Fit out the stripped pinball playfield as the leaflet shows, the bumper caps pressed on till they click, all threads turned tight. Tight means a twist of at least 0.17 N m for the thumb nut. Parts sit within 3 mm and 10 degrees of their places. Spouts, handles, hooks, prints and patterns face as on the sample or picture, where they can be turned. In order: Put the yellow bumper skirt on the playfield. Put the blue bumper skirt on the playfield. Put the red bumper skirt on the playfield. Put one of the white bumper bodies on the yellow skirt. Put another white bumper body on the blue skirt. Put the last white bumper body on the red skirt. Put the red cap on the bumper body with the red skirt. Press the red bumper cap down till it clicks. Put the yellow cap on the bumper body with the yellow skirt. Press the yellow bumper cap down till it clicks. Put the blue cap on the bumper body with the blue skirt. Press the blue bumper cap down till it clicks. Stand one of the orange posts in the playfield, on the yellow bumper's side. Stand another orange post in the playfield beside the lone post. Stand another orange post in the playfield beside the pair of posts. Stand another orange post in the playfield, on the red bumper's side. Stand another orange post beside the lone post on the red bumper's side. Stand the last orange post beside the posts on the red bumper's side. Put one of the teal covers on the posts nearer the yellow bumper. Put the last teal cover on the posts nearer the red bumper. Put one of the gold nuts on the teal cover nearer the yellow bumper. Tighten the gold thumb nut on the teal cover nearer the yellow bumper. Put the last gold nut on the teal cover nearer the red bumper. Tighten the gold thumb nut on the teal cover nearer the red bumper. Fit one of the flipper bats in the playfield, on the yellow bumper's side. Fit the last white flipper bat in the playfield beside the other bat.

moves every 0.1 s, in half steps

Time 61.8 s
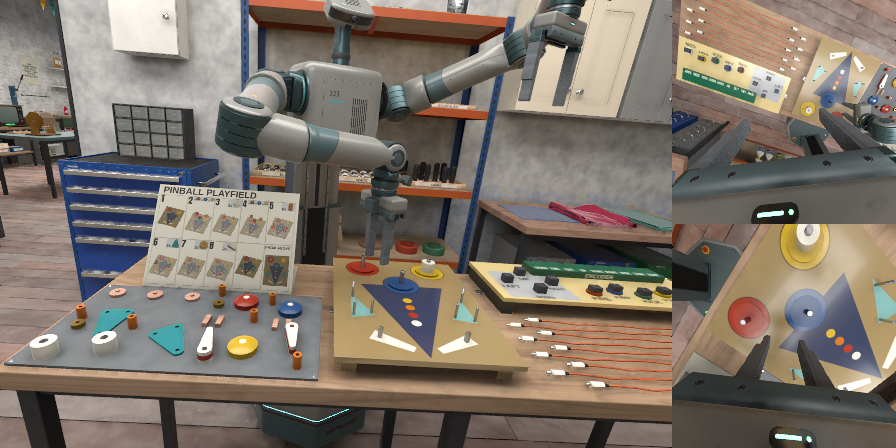C518 R531586452501600500552499415051e455506421 L621482460500600500413500451128e641436540

R361498433
R361498433500504503500
R361498433501504501500
R361498433501504501500
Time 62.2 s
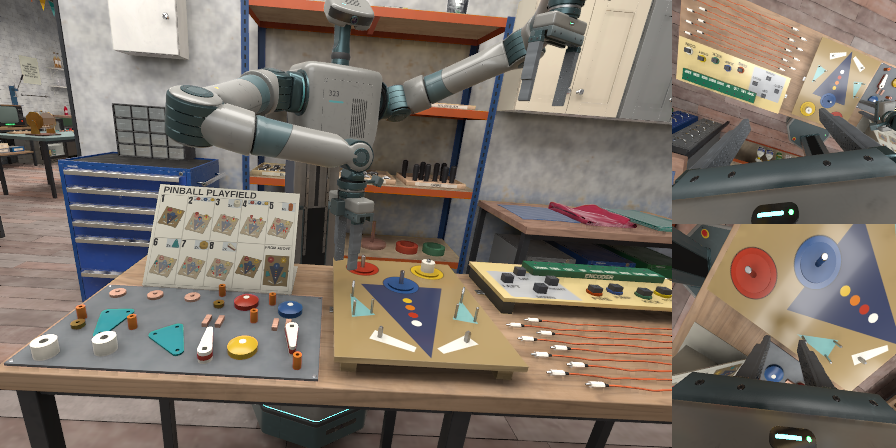C518 R510586441500600500550500414051e431503422 L621482460500600500413500451128e641436540

R361498433500504500500e353472537
R361498433500504500500e362466542
R361498433
R361500433499504501500
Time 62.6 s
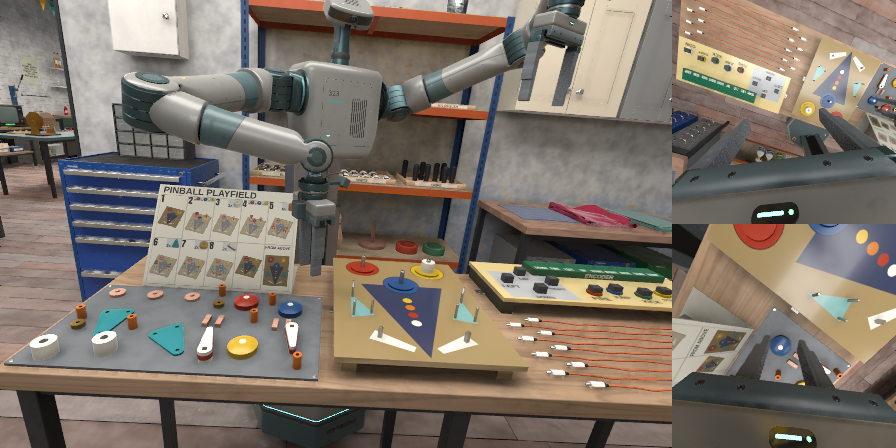C518 R489586430501600501549500413051e408498428 L621482460500600500413500451128e641436540

R362498432499504501500
R362498435499504501500
R364498433500504500500
R362498435500504500500
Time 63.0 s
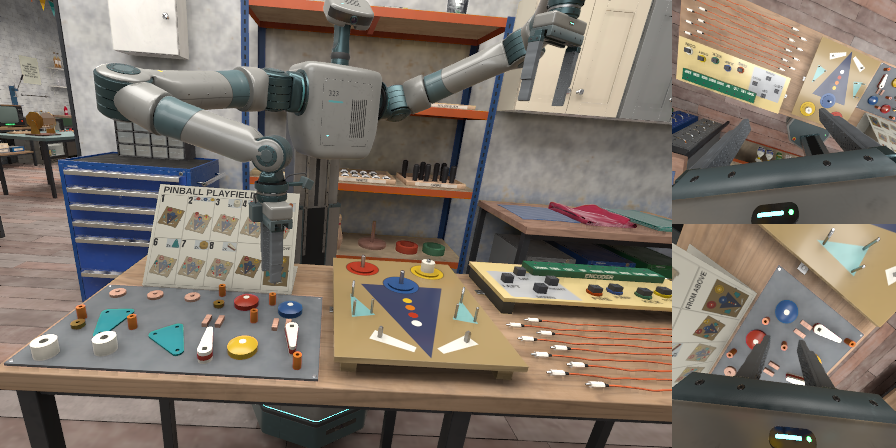C518 R467586419501600500547500412051e390495438 L621482460500600500413500451128e641436540

R361498433
R362498435499504501500e431474556
R361498433499504501500
R364496433499504501500
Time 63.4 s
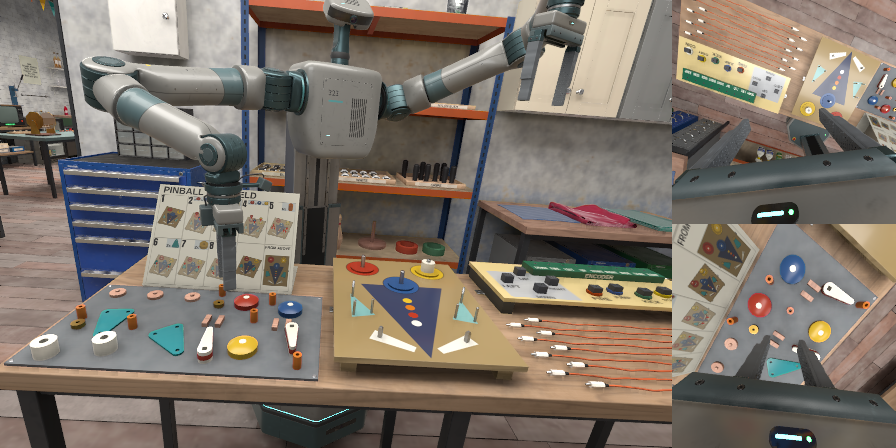C518 R446586408501600501545500411051e377491447 L621482460500600500413500451128e641436540

R364496433499504501500
R364496433500504500500
R365500434500504500500
R367502436499504501500
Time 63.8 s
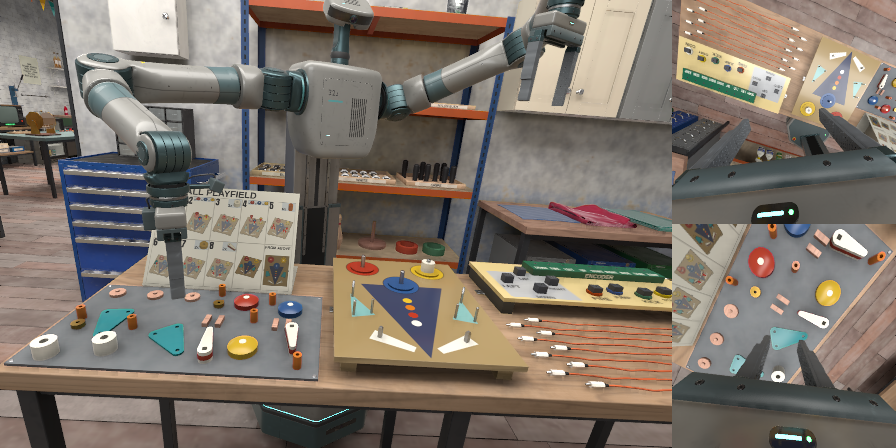C518 R428586399501600501544501410051e370488454 L621482460500600500413500451128e641436540

R374508440499504501500
R380516442
R393528449
R406542455499502501500
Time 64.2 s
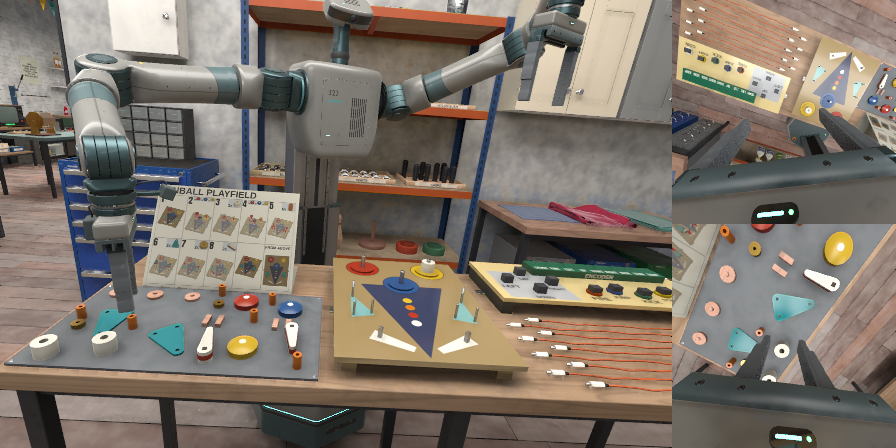C518 R407590388501600501542501409051e368488457 L621482460500600500413500451128e641436540

R426554465499504501500
R446562476
R467560486
R483552495
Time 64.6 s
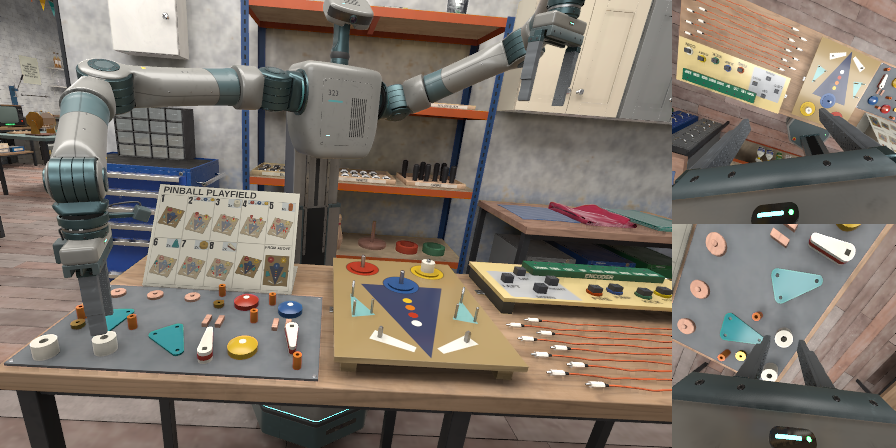C518 R399599384501600501541501409051e370491454 L621482460500600500413500451128e641436540

R494536500e516512482
R499522501e513506485
hold
hold
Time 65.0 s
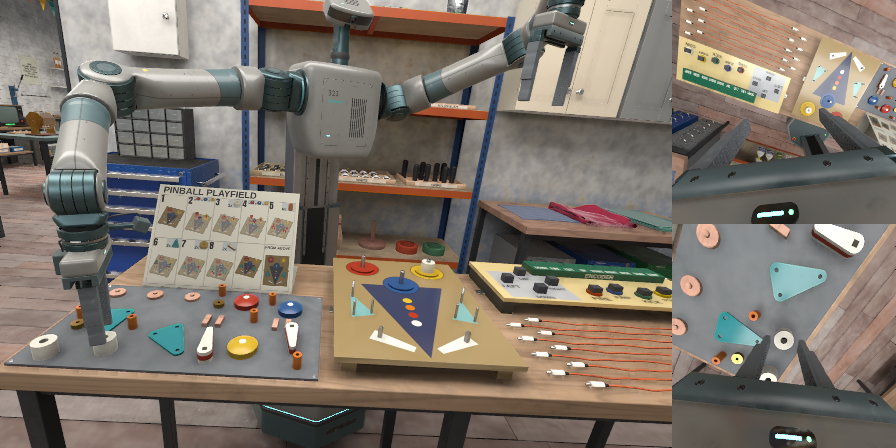C518 R398603384500600501541501409051e372493453 L621482460500600500413500451128e641436540

hold
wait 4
R503496506
R505496507
hold
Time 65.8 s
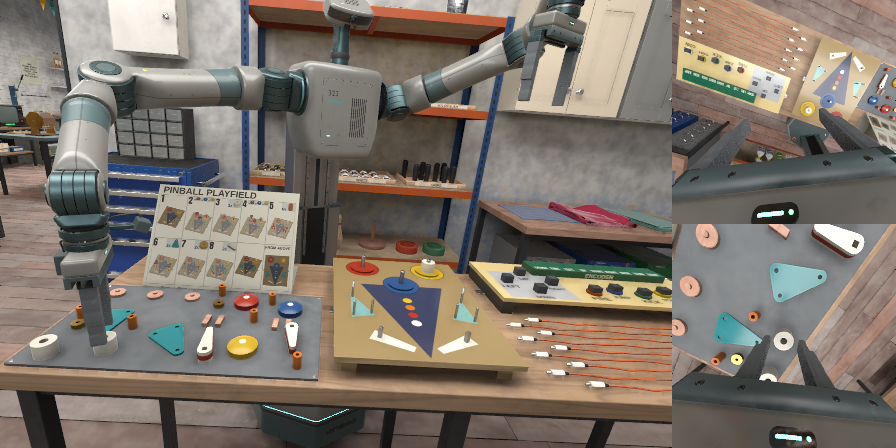C518 R399603384500600501541501409051e372493453 L621482460500600500413500451128e641436540

hold
hold
R501510501
R501522501
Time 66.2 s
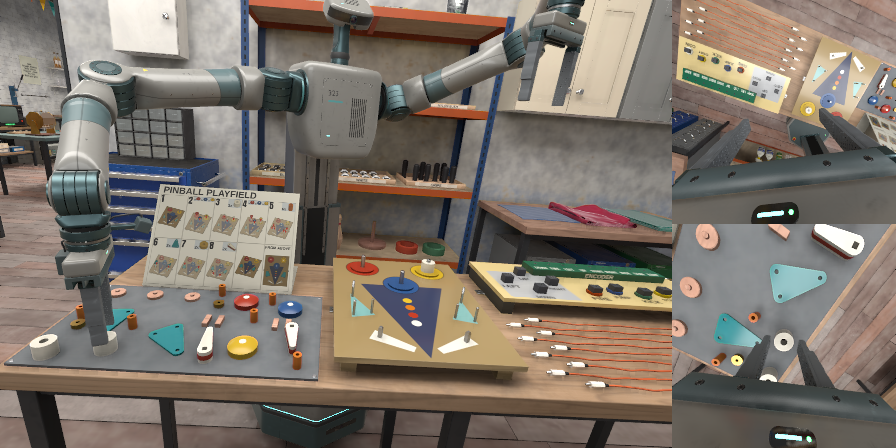C518 R399603384500600501540500409051e372493453 L621482460500600500413500451128e641436540

R500532503497500500500
R500532503
R500524503
R500516503
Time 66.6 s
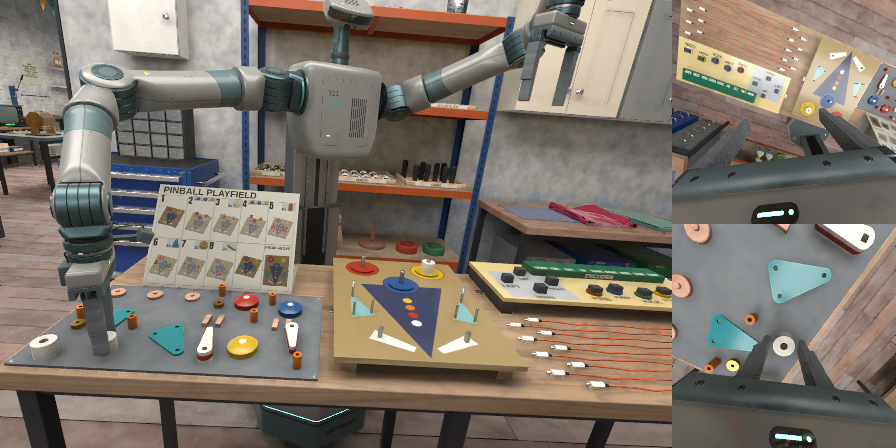C518 R399609384500600500541500409051e373494452 L621482460500600500413500451128e641436540

R500506503500500500500
hold
hold
hold
R501498501500500500460
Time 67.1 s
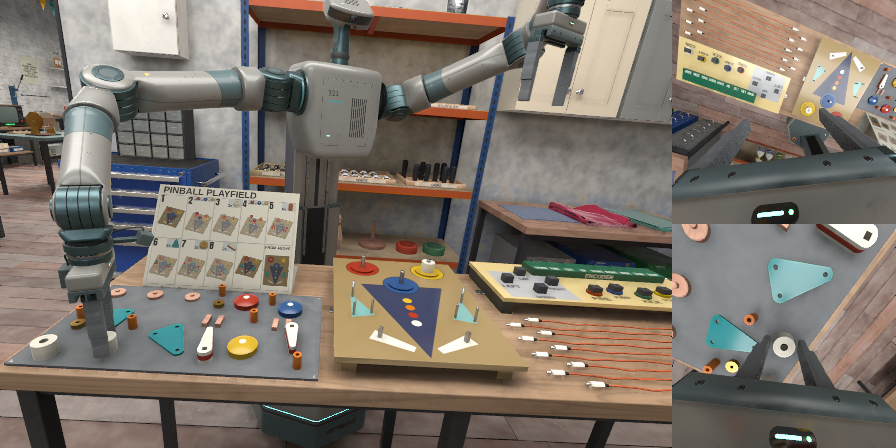C518 R399610384500600500541500409051e374495451 L621482460500600500413500451128e641436540

R501498501500500500460
R501498501500500500460
R503498503500500500490
R502486504500500500490
R502466504500500500490
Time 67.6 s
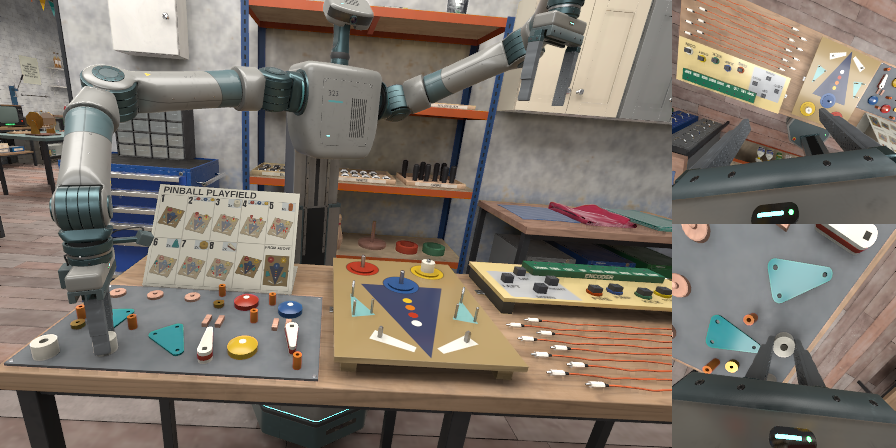C518 R399610384500600500540500409035e374495451 L621482460500600500413500451128e641436540

R506438505
R515414508
R531400517
R551396524
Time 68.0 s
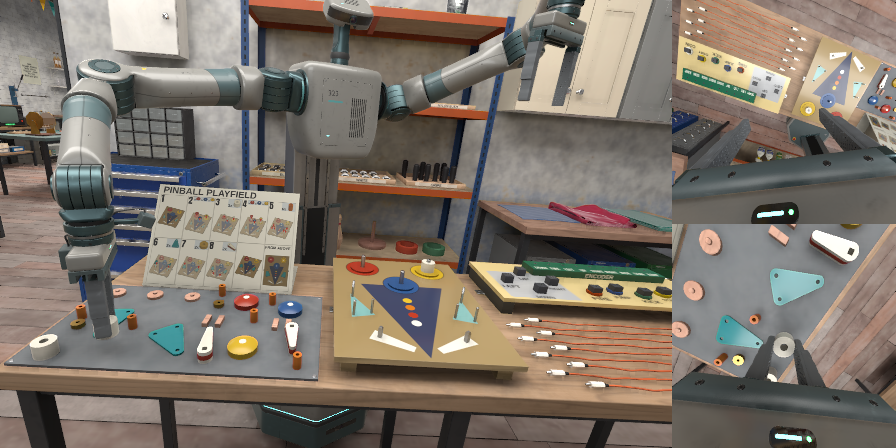C518 R401599385500600500540500409035e370491454 L620482460500600500413500451128e641436540

R571404535
R591420542
R609438550
R623456555
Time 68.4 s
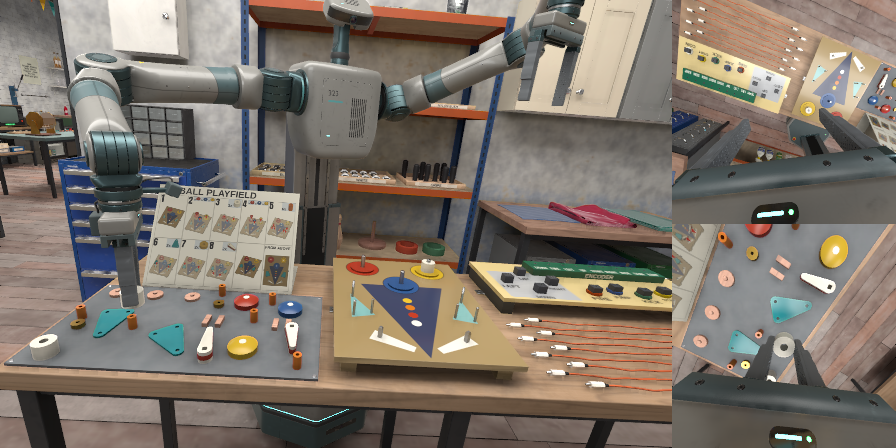C518 R411587389500600500540500409035e368488457 L621482460500600500413500451128e641436540

R633470559
R638482563e536504460
R641490565e542502454
R641494565
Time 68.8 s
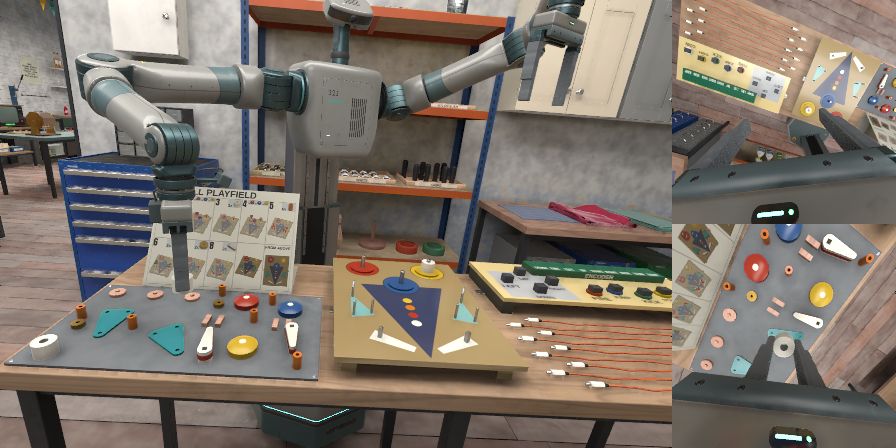C518 R434583399500600500540500409035e372488452 L621482460500600500413500451128e641436540

R643496565
R643496565
R643498565
R643498565
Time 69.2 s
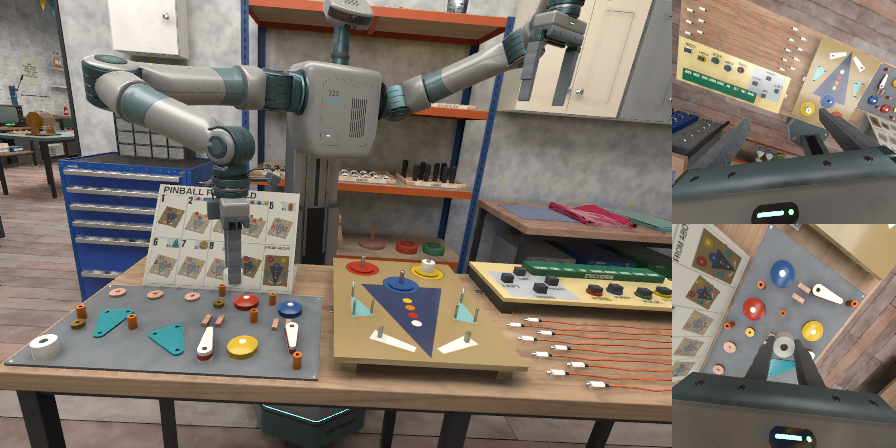C518 R453582408500600500540500409035e381490443 L621482460500600500413500451128e641436540

R643498565
R643498565e606520431
R643498565
R643496565
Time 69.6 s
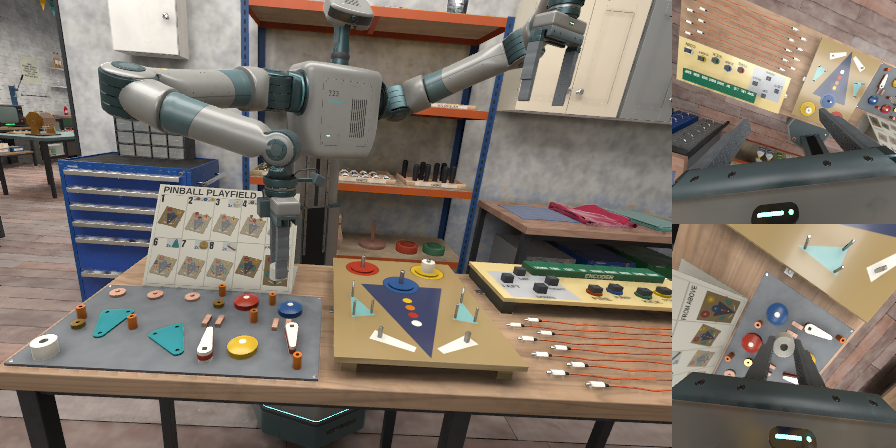C518 R478583419500600500540500409035e396494433 L621482460500600500413500451128e641436540

R641496565
R642496567
R642498567e643522452
R643498565
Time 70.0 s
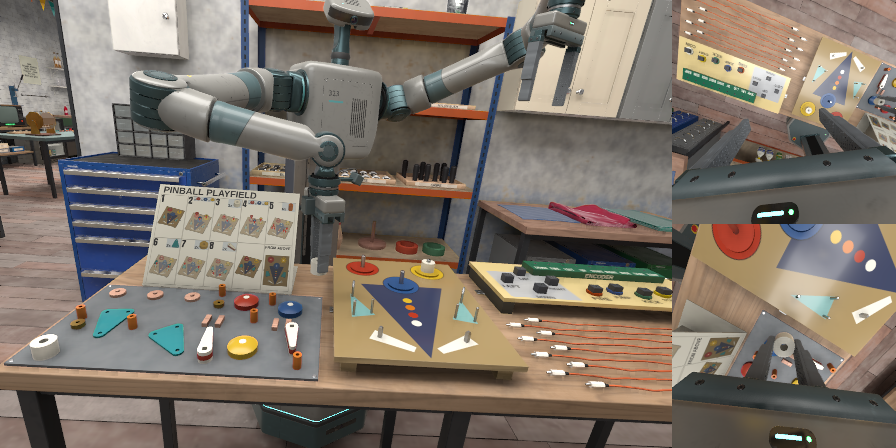C518 R499582429500600500540500409035e416498425 L621482460500600500413500451128e641436540

R643498565
R643498565
R641498565
R638498563e653520492
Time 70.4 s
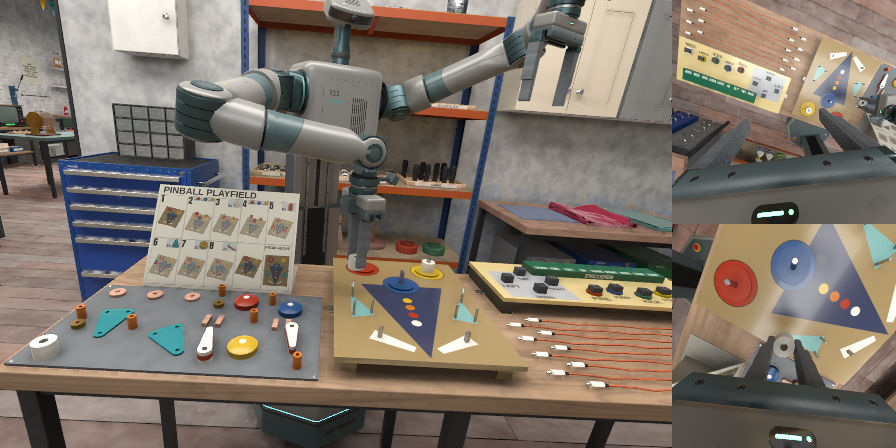C518 R519583437500600500540500409035e440501421 L621482460500600500413500451128e641436540

R632500560e649514500
R626502557
R614504552
R603508547
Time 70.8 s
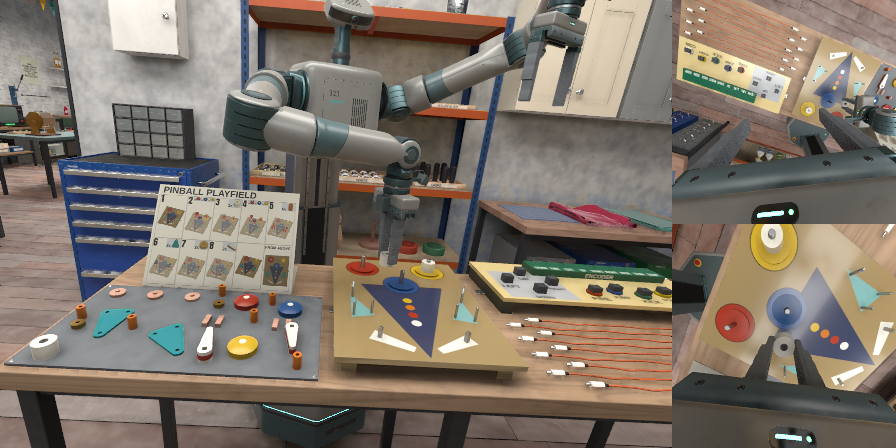C518 R541583447500600500540500409035e462503421 L621482460500600500413500451128e641436540

R580514537
R549522526
R525522514
R507518507
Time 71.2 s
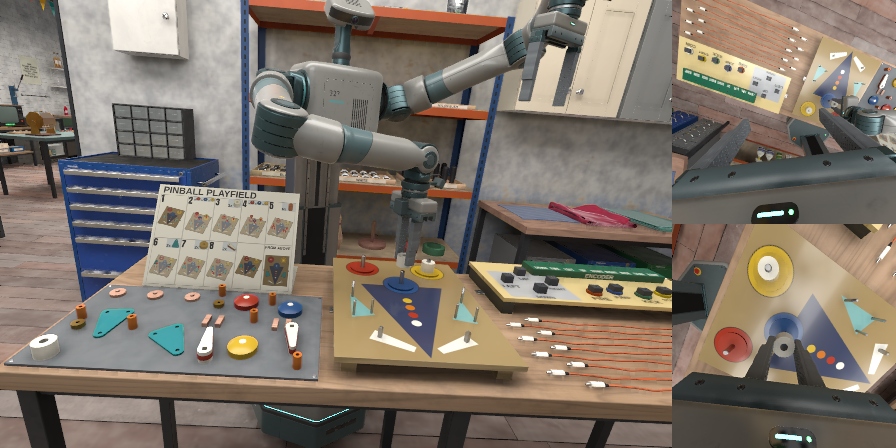C518 R551585452500600500540500409035e473506423 L621482460500600500413500451128e641436540

hold
hold
hold
hold
hold
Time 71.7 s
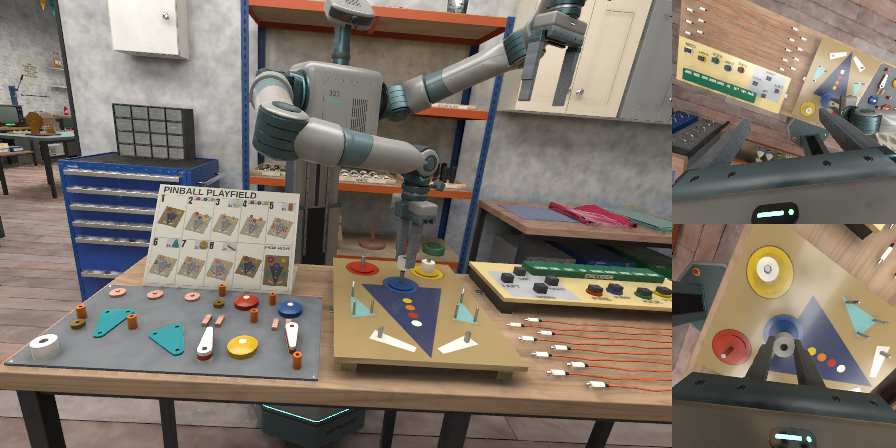C518 R552587452500600500541500409035e473507424 L621482460500600500413500451128e641436540

hold
R496500499
hold
R494500500
hold
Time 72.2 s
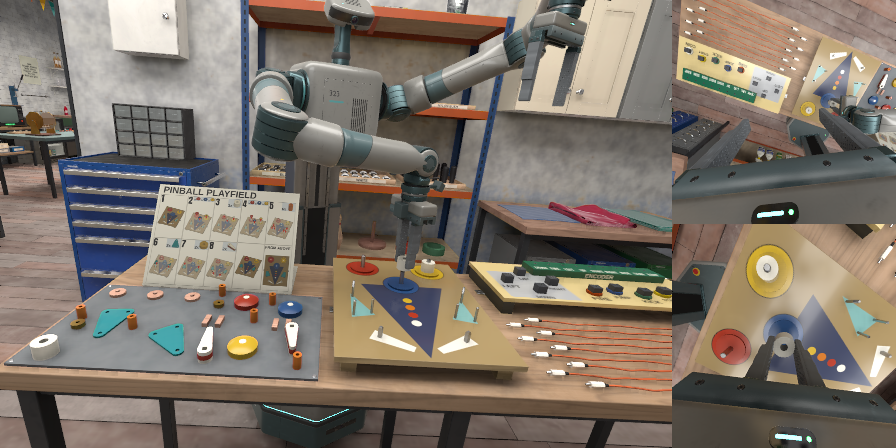C518 R552588452500600500541500409035e473507424 L621482460500600500413500451128e641436540

hold
hold
R499506501
R499512501
R499522501
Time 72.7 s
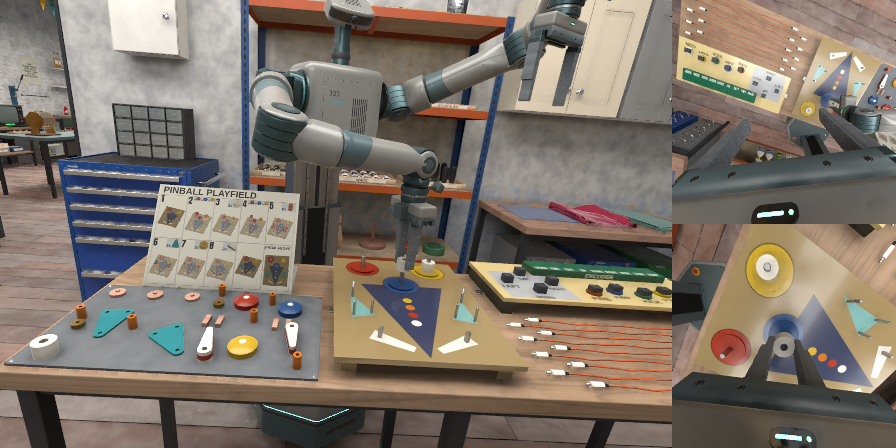C518 R552589452500600500541500409035e472508424 L621482460500600500413500451128e641436540

R497528503
R497536503
R497544503
R497542500
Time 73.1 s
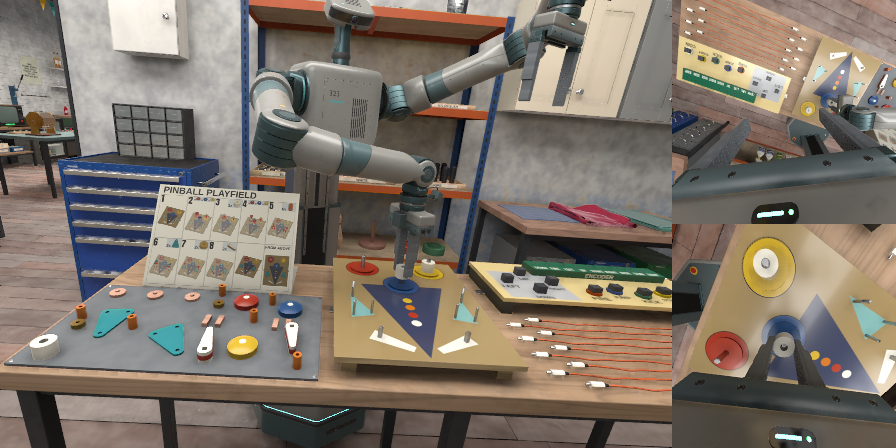C518 R552595452500600500541500409035e473511425 L621482460500600500413500451128e641436540

R497538500
R497524500
R499512501
hold
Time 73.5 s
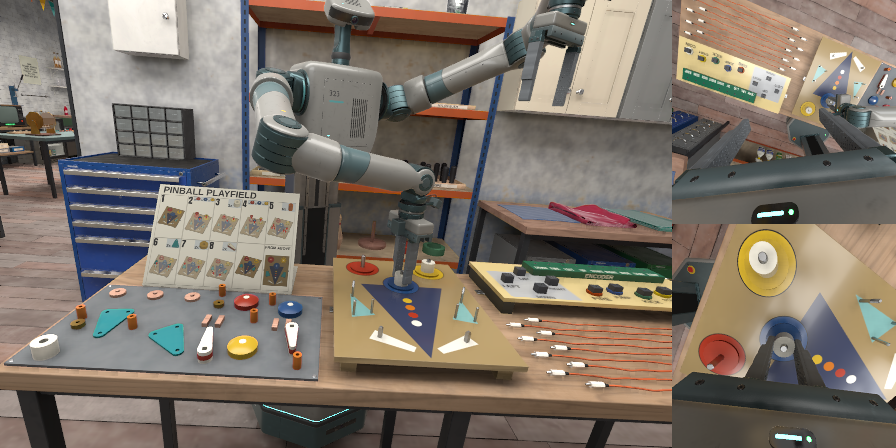C518 R552599452500600500540500409035e472514426 L621482460500600500413500451128e641436540

hold
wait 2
R499500501499500501515
hold
hold
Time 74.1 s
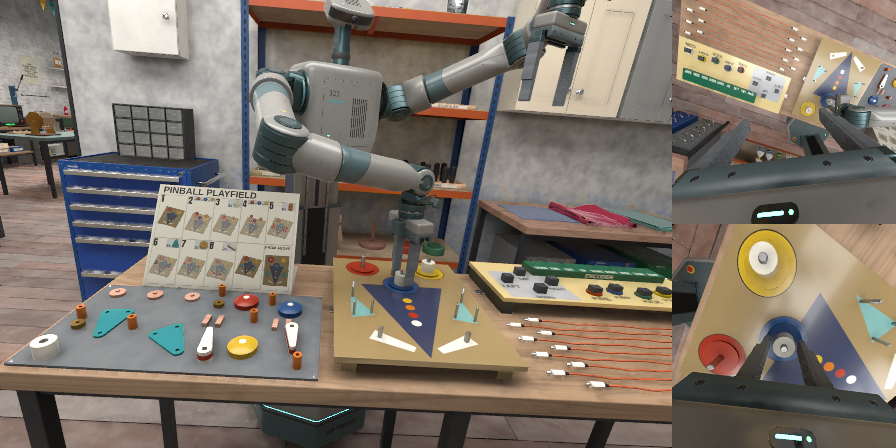C518 R552599452500600500541500409050e473514426 L621482460500600500413500451128e641436540

R497498500500500500500
R497486500
R497466500
R487446496
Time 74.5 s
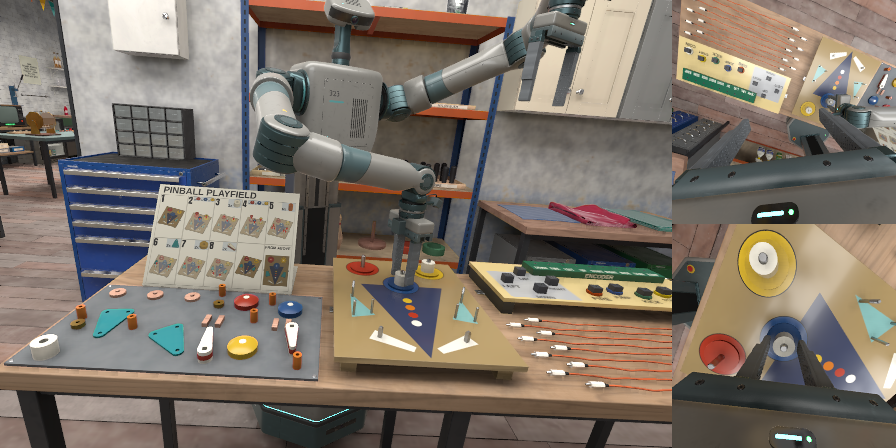C518 R552598452500600500541500409050e473513425 L621482460500600500413500451128e641436540

R467430489
R437434478500502500500
R405448465
R380468454e377468481
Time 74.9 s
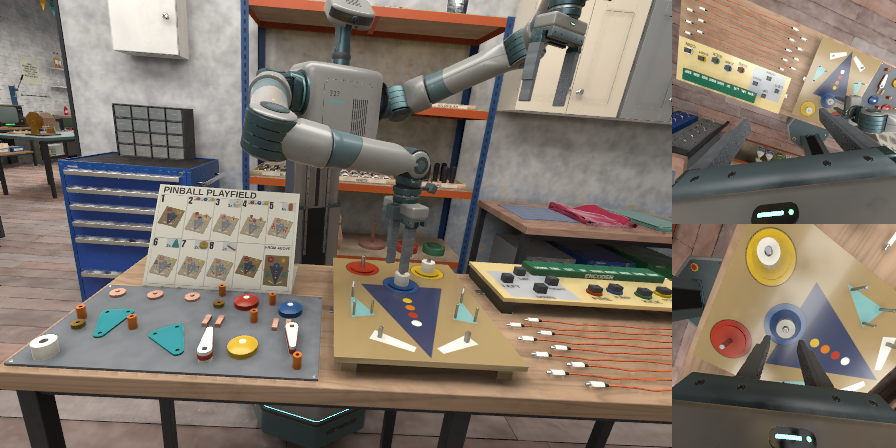C518 R547589450500600499540499408050e465507422 L621482460500600500413500451128e641436540

R363484449501502501500e361474487
R356494445e351474495
R353496445
R354498446500502500500
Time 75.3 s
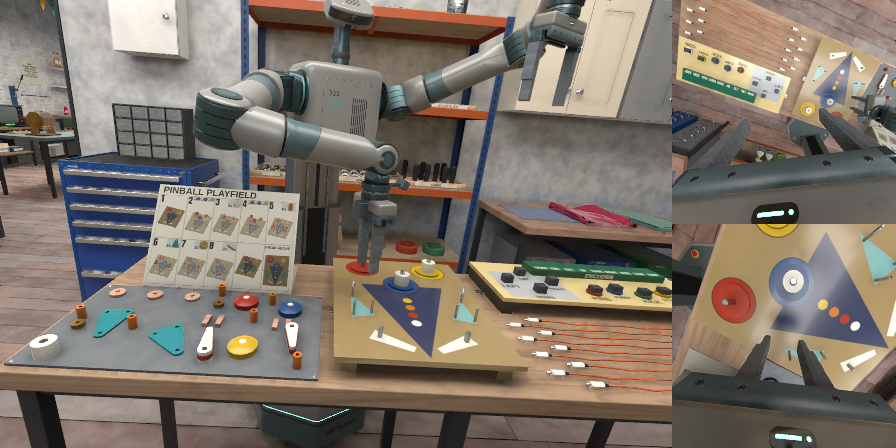C518 R526586441500600500539500408050e442503421 L621482460500600500413500451128e641436540

R354498446
R353500445
R354498444500502500500
R354498444e363470544
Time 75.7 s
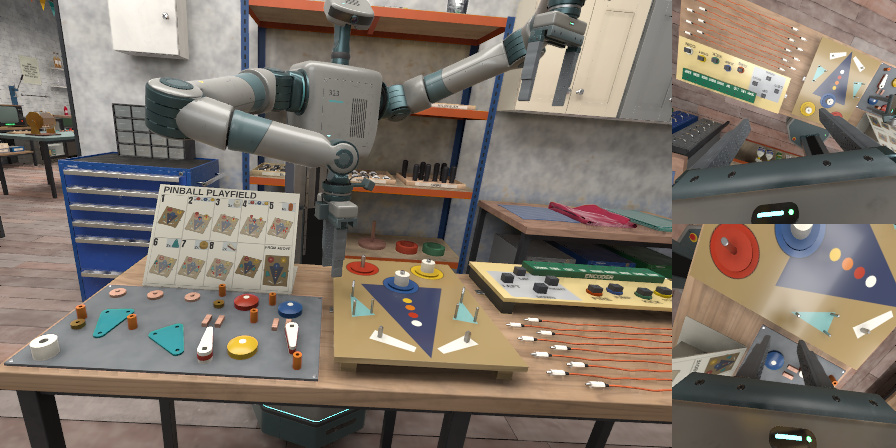C518 R504586432500600500539500408050e418500425 L621482460500600500413500451128e641436540

R354498444500502503500
R354498444500502503500
R356498445
R354498446500504500500
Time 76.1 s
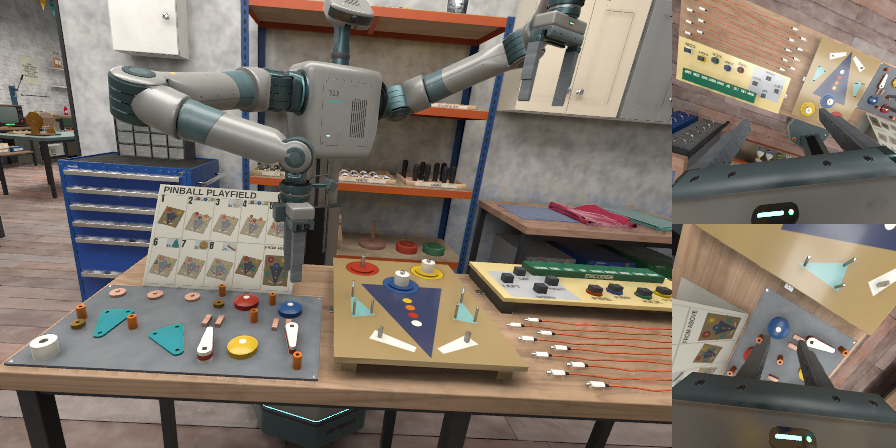C518 R479586422500600500538500407050e398495433 L621482460500600500413500451128e641436540

R354498446
R353498445
R354498444499502501500
R354498444499502501500
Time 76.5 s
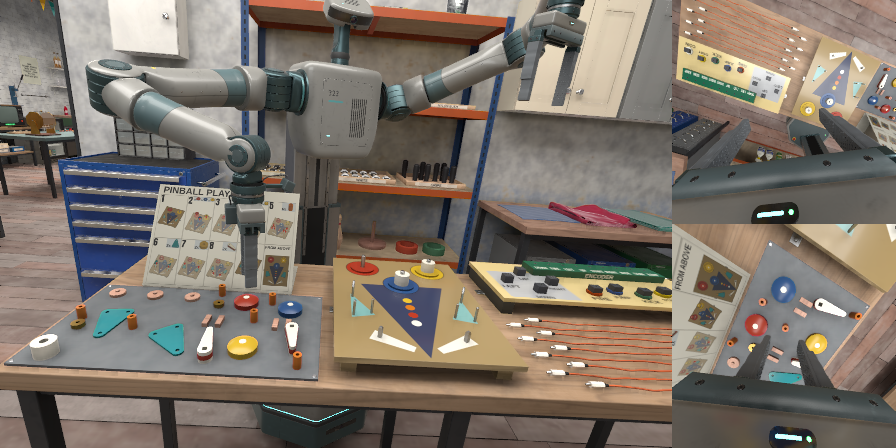C518 R457586413500600500536500407050e381492444 L620482460500600500413500451128e641436540

R356498445
R356498445499502501500
R356496445499502501500
R356496445
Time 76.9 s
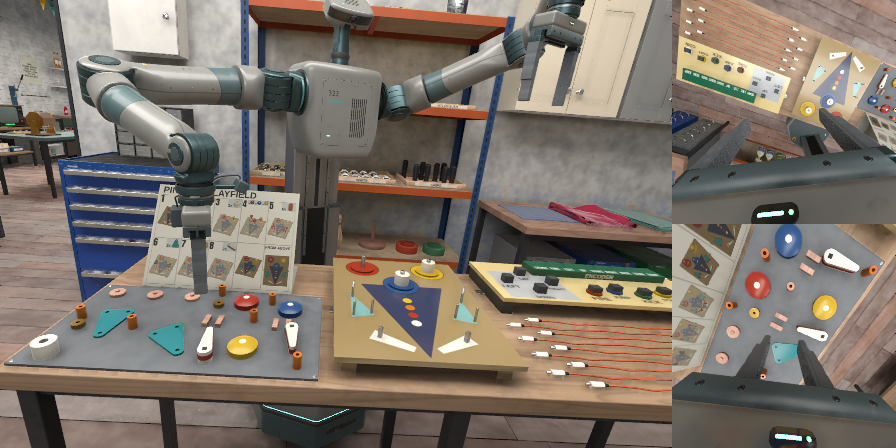C518 R434586404500600500535500406050e371489453 L621482460500600500413500451128e641436540

R356496445499502501500
R356498445
R356498445499502501500
R356498445
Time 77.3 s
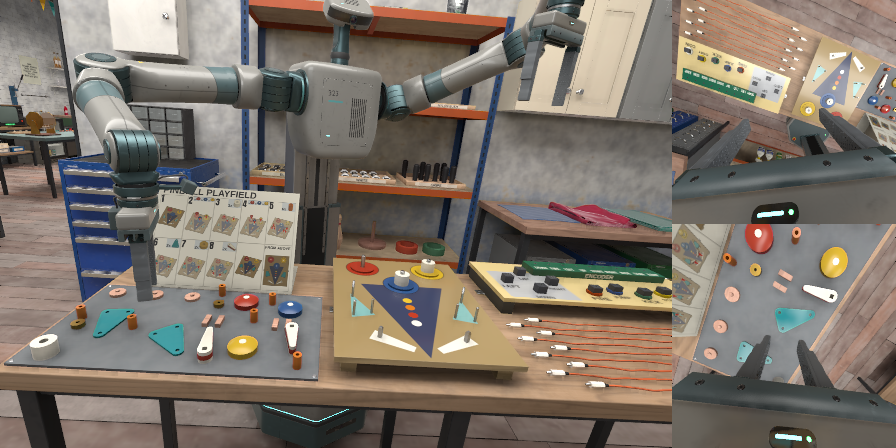C518 R412586394500600500535501406050e366488459 L621482460500600500413500451128e641436540

R358500445499502501500
R364506450
R372514454499502501500e506502487
R385526458499502501500
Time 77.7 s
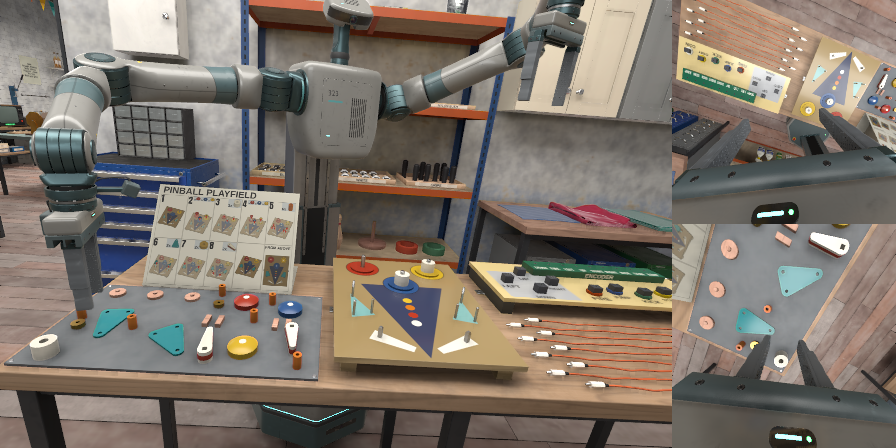C518 R393587387500600501534501406050e365488460 L621482460500600500413500451128e641436540

R398540461
R421552469499502501500
R441562479499502501500
R463562488
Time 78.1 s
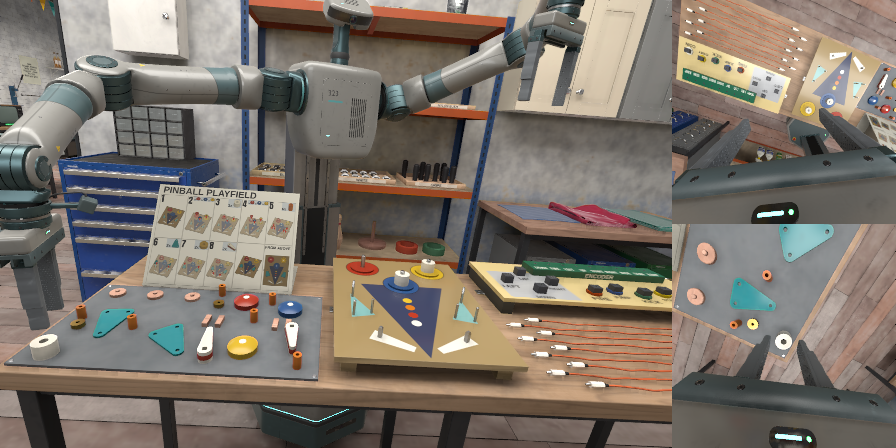C518 R377595380500600501533501406050e368490456 L621482460500600500413500451128e641436540

R481552494
R493538499
R499522501
hold
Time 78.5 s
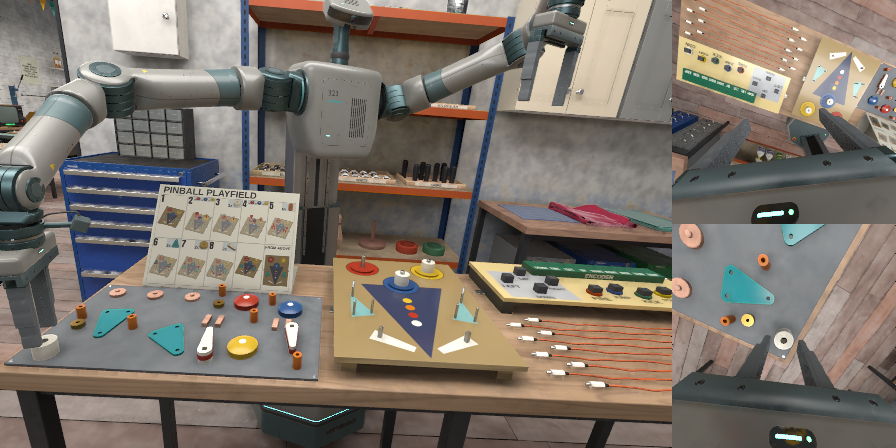C518 R375603379500600500533500405050e371493454 L621482460500600500413500451128e641436540

hold
R500500503
hold
hold
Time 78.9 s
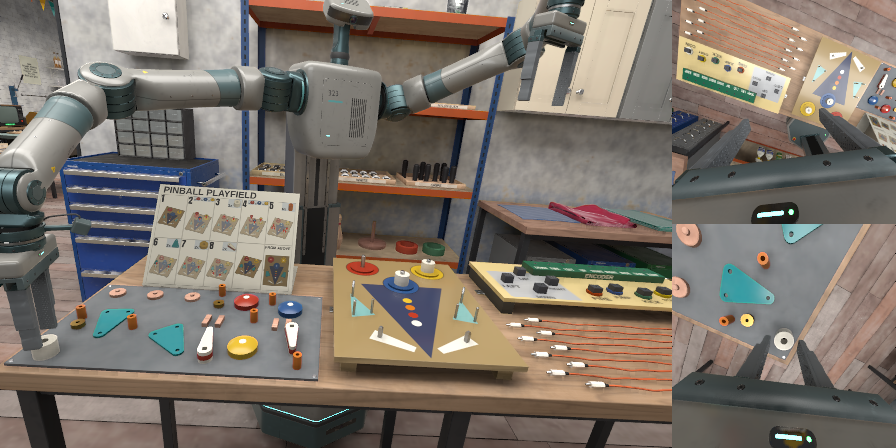C518 R374603379499600500533500405050e371494453 L621482460500600500413500451128e641436540

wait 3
R503496503
R504494504
hold
hold
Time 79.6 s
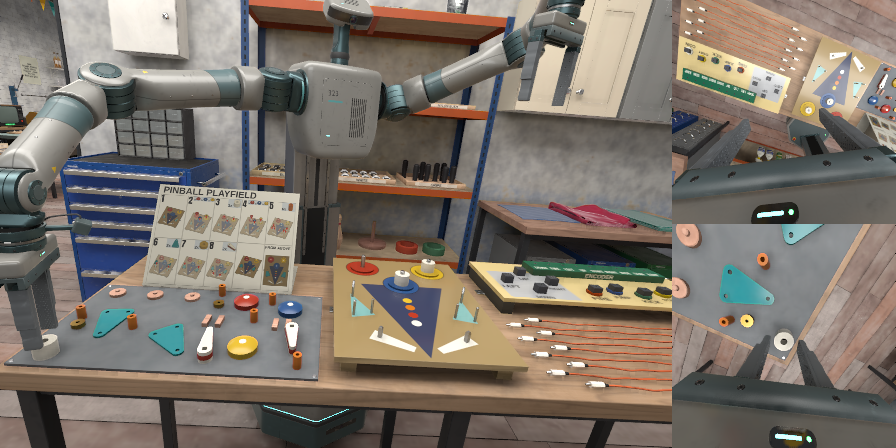C518 R375603379499600500533500405050e371493453 L621482460500600500413500451128e641436540

R502496504
hold
hold
R502510504
R502522504499500499500
